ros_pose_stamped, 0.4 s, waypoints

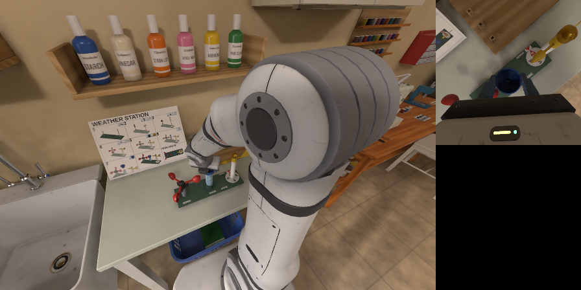R 443 -7 135, 37 -23 -90, -53 -85 0, 53. Base. Camera 3 120 660, 71 -27 -65, -36 -93 0
pose: {position: {x: 0.4429, y: -0.0071, z: 0.1354}, orientation: {x: 0.936, y: -0.271, z: 0.215, w: 0.061}}
gripper: {position: 0.0528}
base: {forward: 0.0000, left: 0.0000, turn_left: 0.000}

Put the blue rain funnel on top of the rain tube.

pose: {position: {x: 0.4426, y: -0.0075, z: 0.1328}, orientation: {x: 0.936, y: -0.271, z: 0.215, w: 0.061}}
gripper: {position: 0.0429}
base: {forward: 0.0001, left: 0.0000, turn_left: 0.000}
